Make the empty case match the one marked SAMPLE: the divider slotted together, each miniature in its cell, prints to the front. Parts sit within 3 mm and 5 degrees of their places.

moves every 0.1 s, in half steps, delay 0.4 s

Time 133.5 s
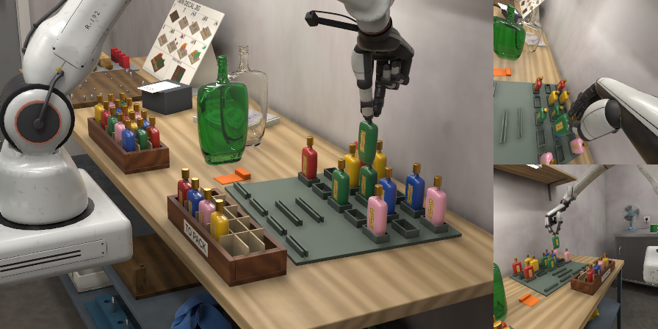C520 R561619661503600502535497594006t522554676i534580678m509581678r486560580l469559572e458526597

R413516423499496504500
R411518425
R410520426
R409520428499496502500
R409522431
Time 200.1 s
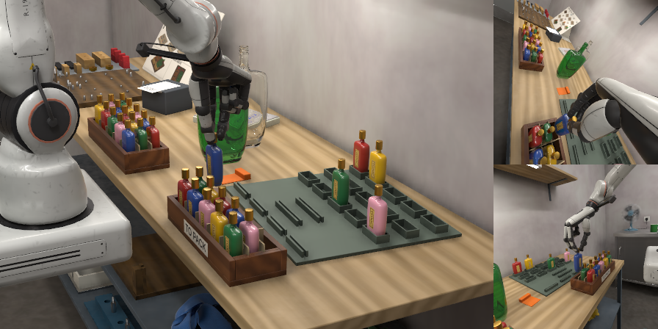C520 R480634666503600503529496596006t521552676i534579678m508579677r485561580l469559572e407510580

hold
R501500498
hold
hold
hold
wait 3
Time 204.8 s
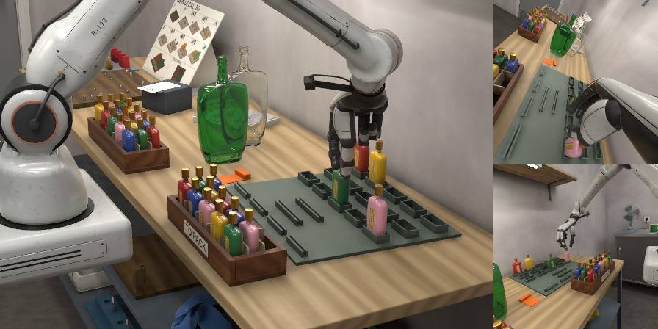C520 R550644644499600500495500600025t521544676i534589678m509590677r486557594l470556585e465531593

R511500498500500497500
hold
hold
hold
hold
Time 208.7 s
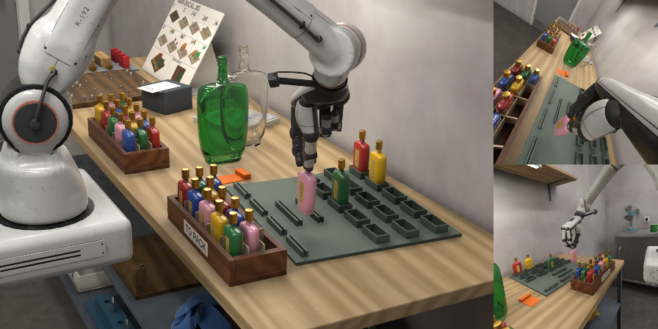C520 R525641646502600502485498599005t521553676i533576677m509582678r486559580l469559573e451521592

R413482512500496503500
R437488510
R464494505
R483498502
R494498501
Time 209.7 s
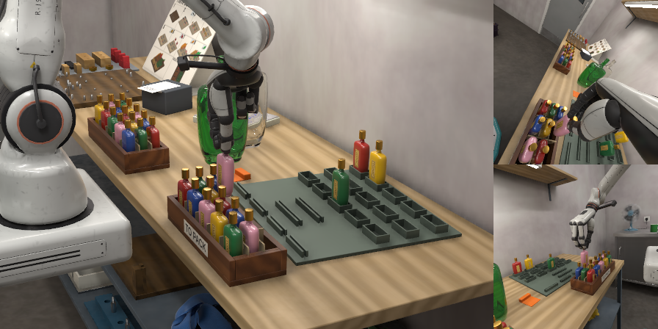C520 R486634652501600504481496598005t521553676i533576677m509582678r486561579l469559572e420511586

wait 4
Ri500497499m500492496
R500500497
hold
hold
hold
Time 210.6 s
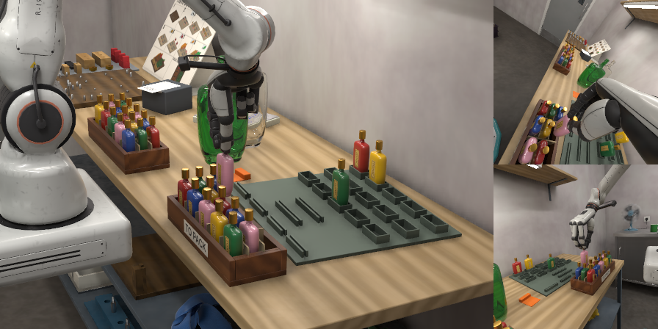C520 R486634652501600505481495598005t521553676i533576677m509582678r486561579l469559572e420511586

hold
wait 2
R500508500498498499500
R497520500497498498500
R497534500
R498540499
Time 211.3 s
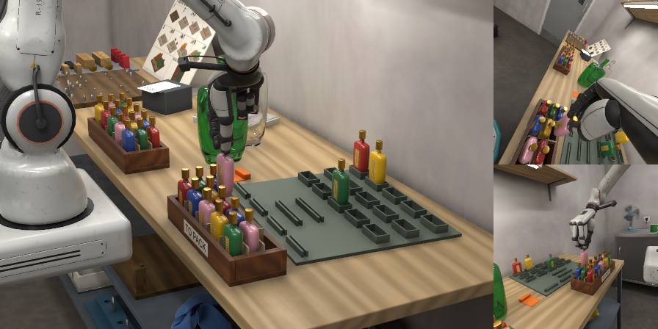C520 R486635651501600505481495598005t521553676i534576677m509582678r486561579l469559572e420511586

R498544496
R498544496
R498540499
R498530499
R498522499
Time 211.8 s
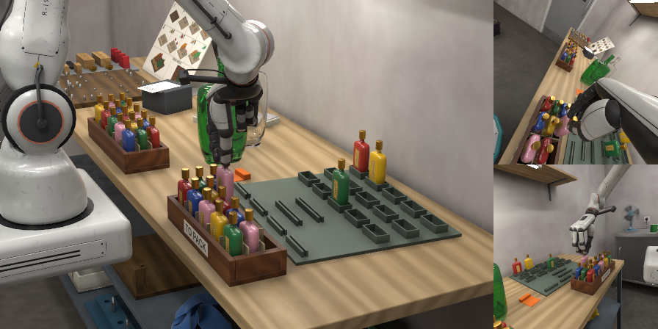C520 R486643652501600503480497598005t521553676i534576677m509582678r486561579l469559572e425512588

R500514497
R500506497
hold
hold
R498504499t499508498i499499500m499493498
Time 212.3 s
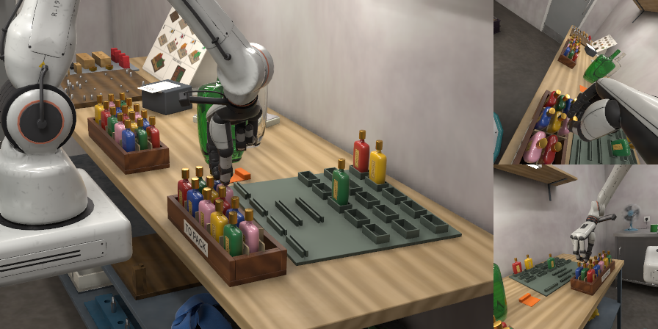C520 R486652652501600503480497598005t521553676i534576677m509582678r486561579l469559572e432513591

Rt500503499i500499500m500498499
R498506499t500499500i500501500m500501500
Rt500499500i500501500m500501500
Rt500498500i500502500m500502500
R500498497t500498500i500503500m500503500
R500478497t500494500i501510501m500506500r500499502l500499502
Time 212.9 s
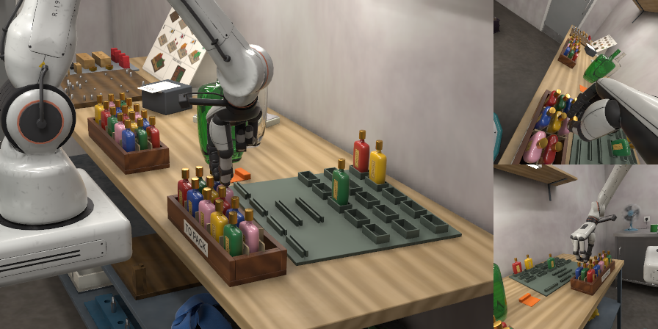C520 R486652652502600504480497598005t521553677i534576678m509582678r486561579l469559572e432513591

R506458502t500493500i500511500m500508500
R538456516m500504500r500497508l501497507
R573468530499502502500r500498506l501498504
R595488537499504502500m500499500r500496506l501498508
R604498542499506502500r500498505
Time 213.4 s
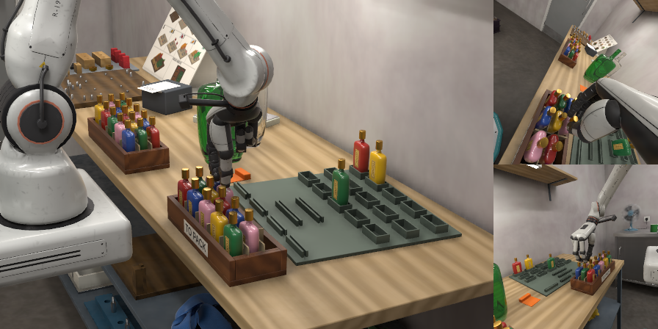C520 R486652651502600503480497598014t521549677i534581678m509586678r486561580l469559572e432513591

R604502542499506502500l501499505
R604500542498506499500r500500503
R602498540500506497500r500501502l501500502
R604496542500506497500r500501502l500500501
R606492543500506497500r500501502
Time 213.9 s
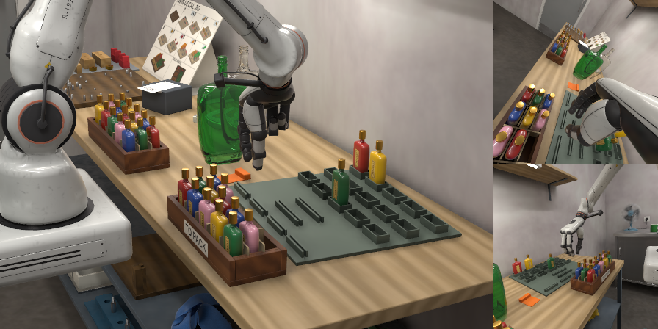C520 R505645660500600502483498598025t521544677i534589678m509590678r486556589l469556582e442517595

R602492540
R586492536502504497500
R569494528501504498500
R544498518
R523502510
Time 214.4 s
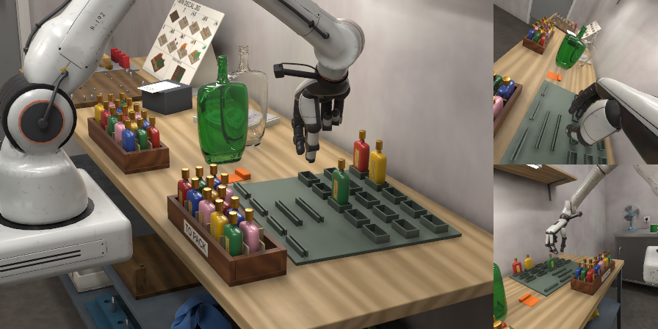C520 R531645670499600500487500599025t521544677i534589678m509590678r486557593l470555585e461530604

R508500503
hold
hold
hold
hold
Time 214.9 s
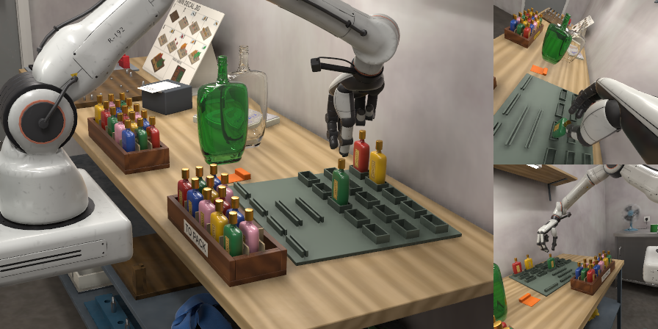C520 R550644678498600499489500599025t521544677i534589678m509590678r486557594l470555585e472541608

hold
hold
R498518499t500505500i500496500m500495500
R498536499
R497540498t500505500i500496500m500495500
R498530499t500505500i500496500m500495500
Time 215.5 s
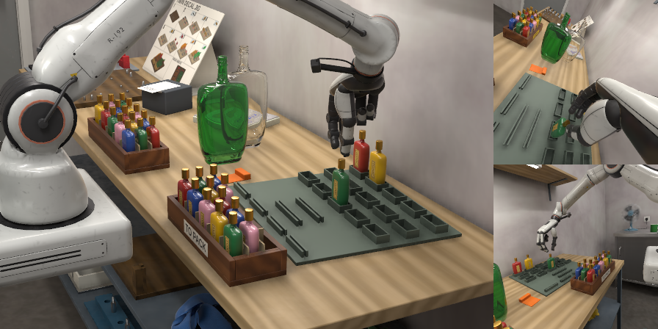C520 R550644678500600500489500599025t521544677i534589678m509590678r486557594l470555585e471541608

R498518499t500504500i500496500m500495500
R498508499t500505500i500496500m500495500
R500502497t499500500i500496500m500495500
Rt500499500i500496500m500500499
Ri500495500m500501499
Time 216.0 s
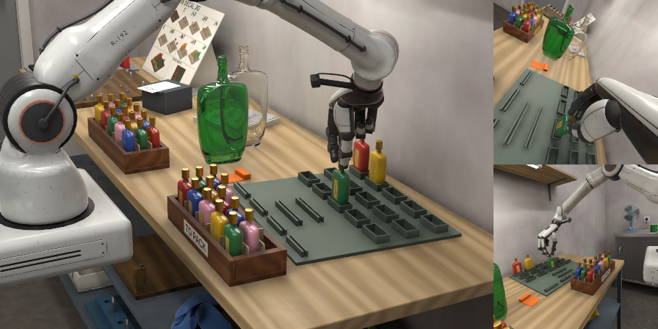C520 R550652678499600500489500599012t522550677i534584678m509583678r486557594l470555585e474543609

Ri499497500m500502500
Rt500507498i499499499m500497499r500500499l501500499
Rt501510498i499499499m500495499r500500496l501501496
Rt501507498m500496499
Rt501507498i499497499m500496499r500500496l501501496
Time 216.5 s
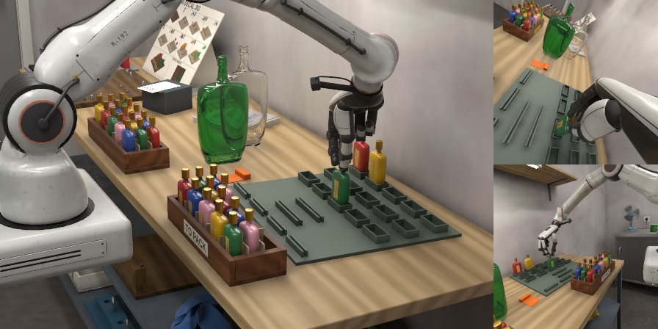C520 R550653678499600500489500599009t521549677i534578678m509581677r486557594l470555585e474544609

Rt500507498r500500496l501501496
Rt500508498i499496499r500500496
Rr500501496l500501497
Rr500501496l500501497
Rm499496498r499501496l500501497
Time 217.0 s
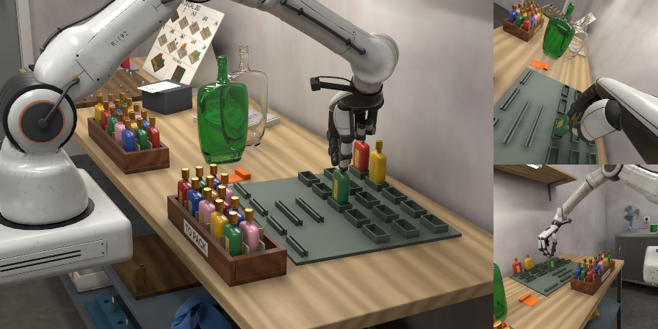C520 R550653678499600500489500599007t522552677i534579678m509580678r486557589l470556581e474544609

R498494499
R497478498t500509497i499496498m500495498r499501497l500501497
R490458493
R462454474501498498500m500495498r500502498l500501498
R431462452t501510497r500502499
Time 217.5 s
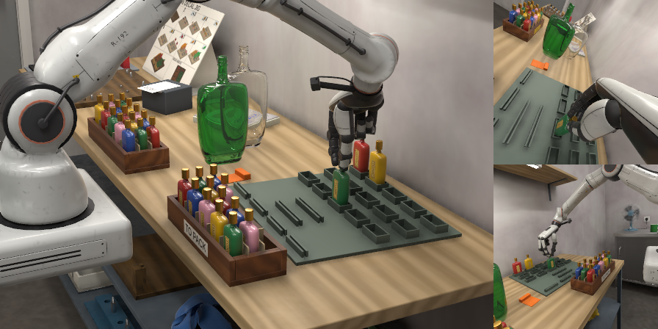C520 R550653678499600500489500599007t521552677i534579678m509579678r486558583l470558575e474544609

R413472436503496500500t501511497i499495499m499494498r500502499
R408478432502496501500
R407484431500494503500i499495498
R409484435500494503500t500510497m500494497r499501500
R405480433502494504500
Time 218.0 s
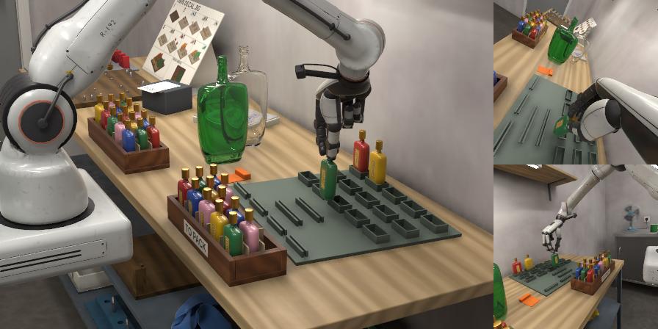C520 R540644671501600501488499599006t522552676i534579678m509579678r486560580l469559572e466534605

R405476433502494504500
R407474434500494503500
R410474436499494504500
R421478442499496504500
R436484451
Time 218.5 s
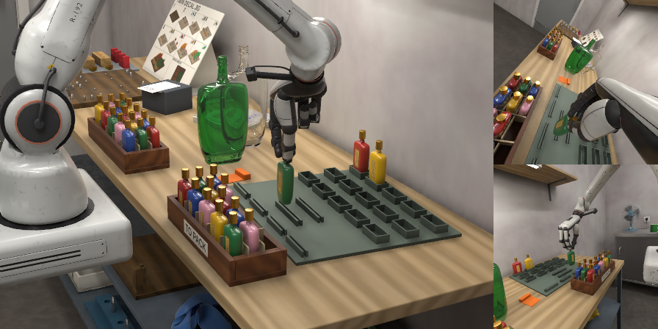C520 R516640653502600504484496599005t522552677i534579678m509579678r485561580l469559572e447519594

R457490470499498504500
R478498483
R490500493
R497500498
hold
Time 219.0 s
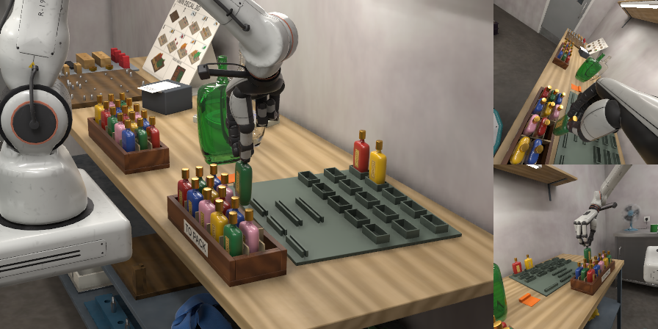C520 R495634639502600506481495598005t522552677i534579678m509579678r485561580l469559572e426512586

hold
hold
hold
hold
hold
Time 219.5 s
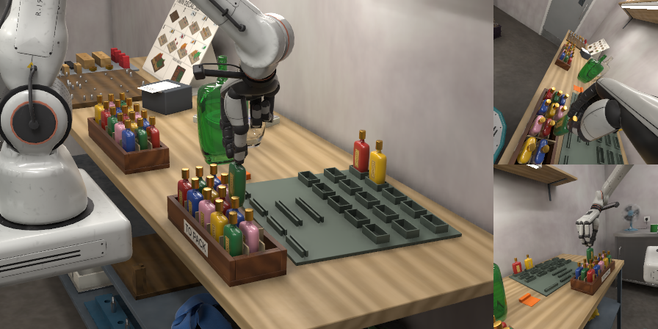C520 R493635637500600505481495598005t522552677i534579678m509579678r485561580l469559572e424511585

hold
Rt499510497
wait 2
R497508498498492496500
R496520499498484493500
R496534499
R498540499
R498546499
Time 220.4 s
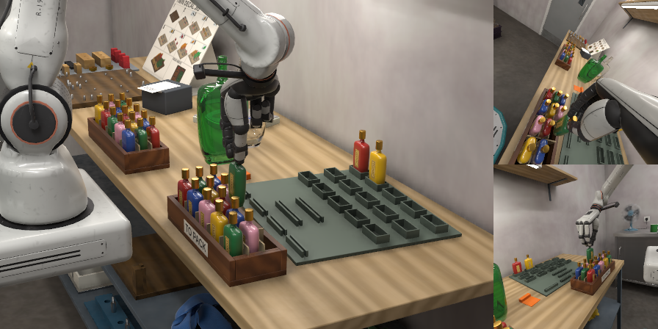C520 R494635637500600505480495598005t521552677i534579678m509579678r485561580l469559572e424511585

R498546499
R498538499
R498530496
R497522498
R498514499501498498500
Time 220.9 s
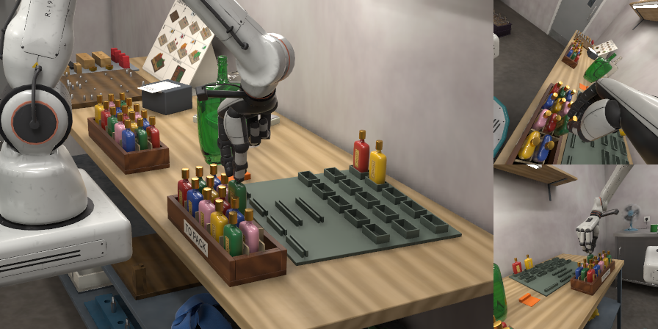C520 R493645637502600504473497596005t521552677i534579678m509579678r485561580l469559572e431513587

hold
R500500500
hold
hold
R498500499
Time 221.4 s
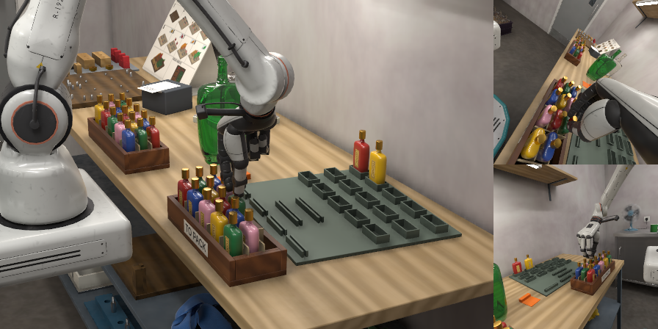C520 R493653637503600504473497596005t521552677i534579678m509579678r485561580l469559572e437514588

R498502499
hold
R500502497t498510497i499496499m500493497
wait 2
R498504499t499507498i500497499m499495498
R498506499t500502499i500499499m500498499
Rt500499500i500501500m500501500
R498508499t500499500i500502500
R498506499t500498500i500502500m500502500
R498498499t500498500i500503500m500503500
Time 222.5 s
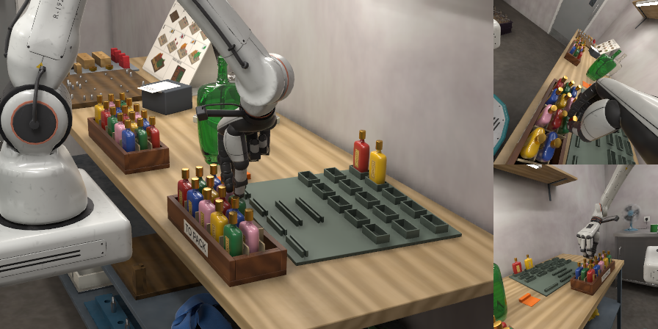C520 R493653637503600504473496596005t521552676i534579678m509579678r485561580l469559572e437515588

R500476497t500494500i500506500m500508500r500499502l500499502
R505458504500502500500t500493500i500509500m500510500r500500505
R527460533498504499500t500495500i500506500m500507500r500498505l501497507
R550474563498508499500m500502500r500498509l501499504
R565488580500510497500l501498507
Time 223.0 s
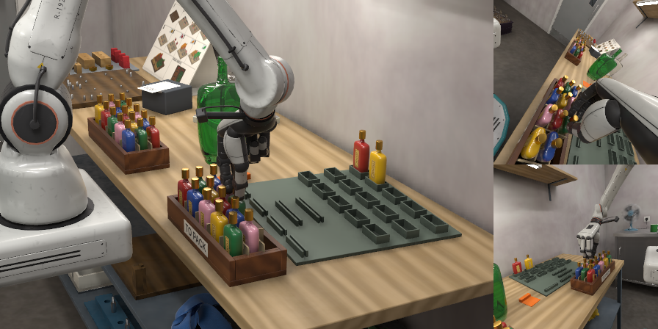C520 R493654637503600504473497596010t521550677i534581678m509580678r485561580l469559572e437515588

R570496583501512496500r500499506l501499506
R570500586502514494500
R570502589502516494500r500500502
R570502586502516494500r500499502l501500501
R572500587502516491500
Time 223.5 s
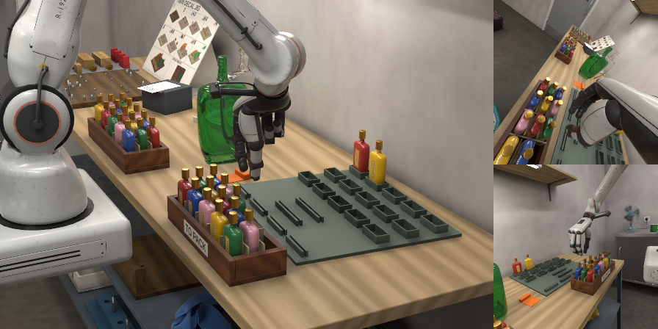C520 R502646649504600503478498597025t521543677i534589678m509590678r486558589l469557579e438515591

R572498587503518490500
R569498588502518491500
R570496586502518491500
R572496590502518491500
R572494587502518491500
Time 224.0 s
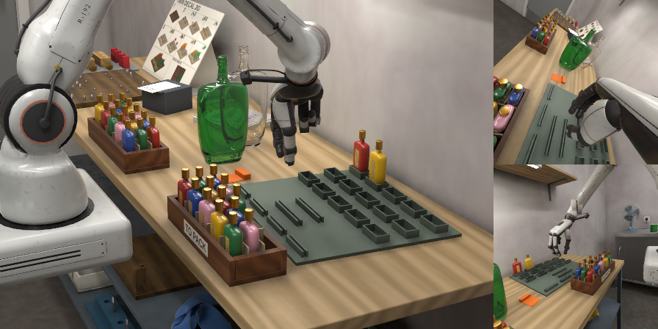C520 R522646672507600501491500600025t521543677i534589678m509589678r486557594l470556584e450522602

R570494586502516491500
R569492588502514491500
R570494589502514491500
R569494585503514492500
R565494580503512492500
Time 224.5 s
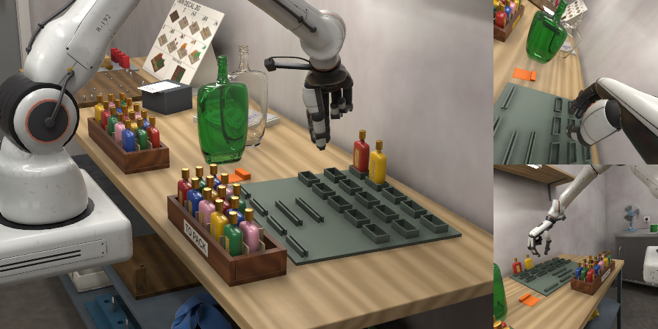C520 R541646696511599498508501600025t521543677i534589678m509589678r486557594l470556584e460533614

R556494568502508494500
R548498559502506494500
R534502538502504494500
R520502520
R510500507502502497500
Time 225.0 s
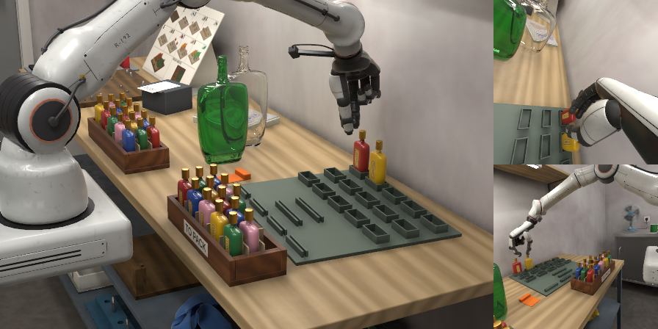C520 R560644719514599495521501598025t521543677i534589678m509589678r486557594l470556584e470552628

hold
hold
hold
hold
hold
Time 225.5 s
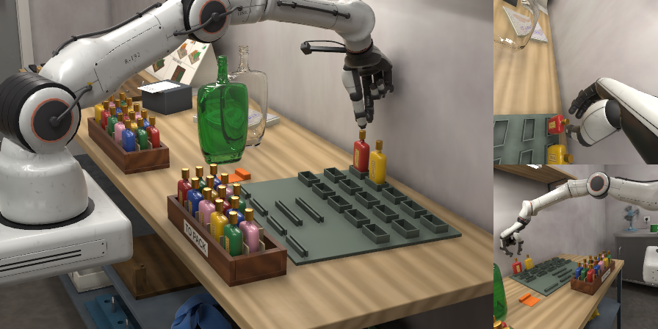C520 R567645729516599495524501597025t521543677i534589678m509589678r486557594l470556584e474567634

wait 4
R498496496
hold
hold
hold
R498512496t500505500i500497500m500496500
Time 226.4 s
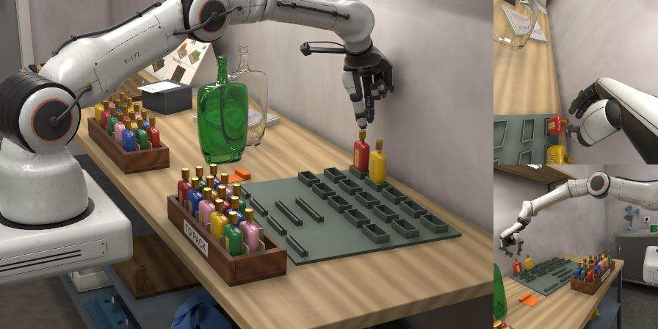C520 R567645729517598495524500597025t521543677i534589678m509589678r486557594l470556584e474566634

R495526496500498500500
R495534496t500505500i500496500m500496500
R497526498t500504500i500496500m500496500
R498518496t500504500i500496500m500496500
R500508497t500504500i500496500m500496500
R500500497503500500500t500504500i500496500m500495500
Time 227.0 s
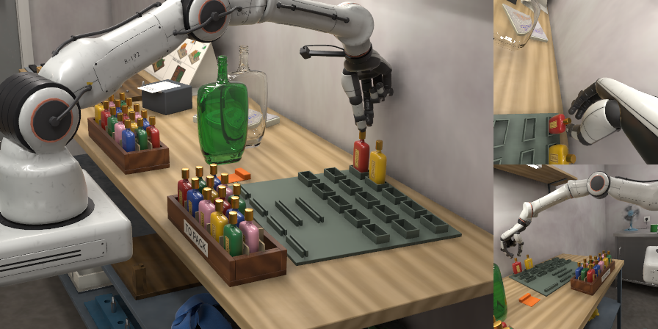C520 R567647729517598495524501597021t521545677i534588678m509587678r486557594l470556584e474566634

Rt500499500i500496500m500501500
Ri500496501m500501500
Ri499495500
Rt500506498i499500499m500497499
Rt501509498i499499499m500496499r500501496l500500497
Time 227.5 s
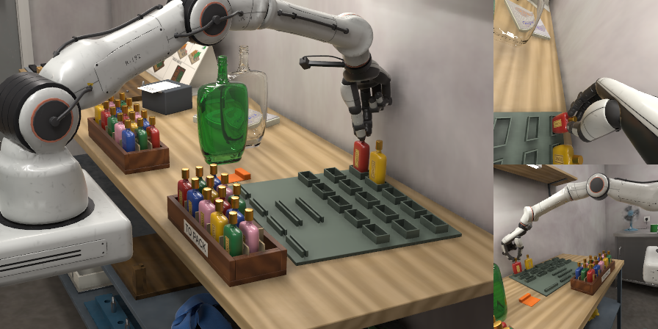C520 R567652729517598496524500597009t521551677i534581678m509581678r486557594l470556584e475567634

Rt501508498i500500499r500500496l501500496
Ri499497499r500500496
Rt500507498m500495498r500500496l501501496
Rr500500496
Rr500501496l501501497
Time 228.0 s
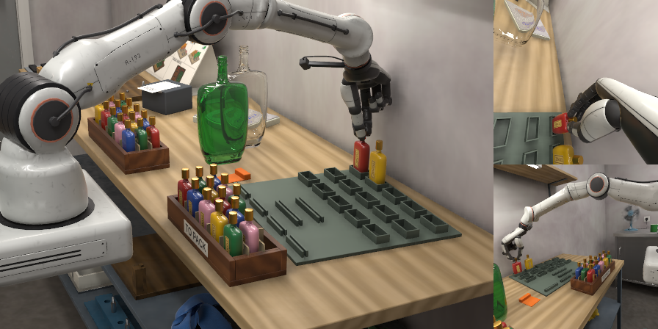C520 R567653729517599496524500597008t521552676i534579678m509581678r486557593l470556584e475567634

Rt500508498r500501496l500501497
Rr500501496l500501497
R498494496
R496476495m499495498r500501497l500501497
R494458491
